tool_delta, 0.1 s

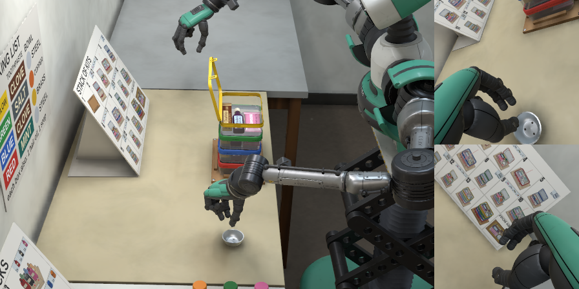R -67 875 1917, -8 100 -3, -94 -8 -34, 34, tips 15 22 124, 24 71 125, 7 71 125, -10 40 66, -21 39 60. L 40 1013 1276, 0 100 1, 57 1 -82, 16, tips 15 -31 125, 24 -62 126, 6 -62 125, -9 -40 66, -21 -39 60. Base. Camera 1075, 1 54 84, 100 -1 0

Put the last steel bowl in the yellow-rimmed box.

R500500500500500500499t500499500i500500500m500500500r500500499l500500500 L500499513500500500499t500500500i500501500m500501500l500500500 B500500500
